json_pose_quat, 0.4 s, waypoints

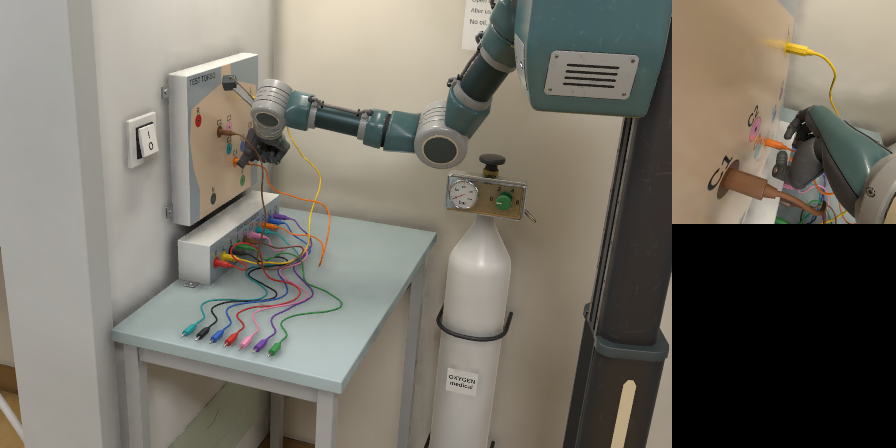R 593 -448 187, 47 -13 -87, -24 -97 1, 10, tips 17 29 106, 17 65 108, 6 43 74, -10 39 64, -21 39 58. Base. Camera 223 1074 656, 11 -93 -36, -99 -13 4
{"arm": {"position": [0.593, -0.448, 0.187], "rotation": [0.036, 0.960, -0.116, 0.251], "gripper": 0.010, "thumb": [0.017, 0.029, 0.106], "index": [0.017, 0.065, 0.108], "middle": [0.006, 0.043, 0.074], "ring": [-0.010, 0.039, 0.064], "little": [-0.021, 0.039, 0.058]}, "base": [0.000, 0.000, 0.000]}

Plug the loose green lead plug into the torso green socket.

{"arm": {"position": [0.542, -0.435, 0.191], "rotation": [0.032, 0.962, -0.103, 0.251], "thumb": [0.016, 0.029, 0.106], "ring": [-0.010, 0.041, 0.066], "little": [-0.021, 0.039, 0.059]}}
